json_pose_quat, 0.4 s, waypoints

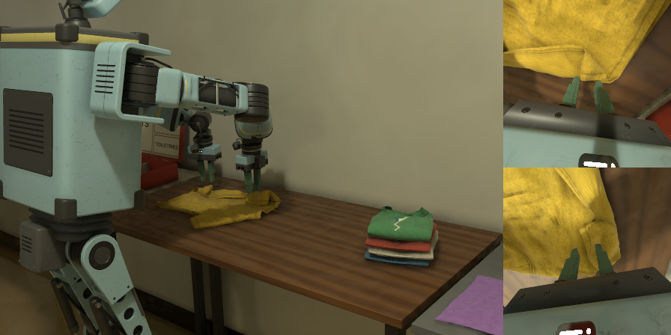R 531 -125 842, 0 0 -100, 100 2 0, 30. L 530 89 845, 6 -1 -100, -21 98 -2, 27. Base. Camera -857 -1380 1408, 72 65 -26, 66 -75 -5
{"right": {"position": [0.531, -0.125, 0.842], "rotation": [0.001, -0.702, -0.712, 0.000], "gripper": 0.030}, "left": {"position": [0.530, 0.089, 0.845], "rotation": [0.030, -0.106, 0.994, -0.008], "gripper": 0.027}, "base": [0.000, 0.000, 0.000]}

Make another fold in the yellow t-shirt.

{"right": {"position": [0.532, -0.121, 0.801], "rotation": [0.000, -0.702, -0.712, 0.000], "gripper": 0.027}, "left": {"position": [0.528, 0.084, 0.810], "rotation": [0.021, -0.168, 0.986, -0.009]}}
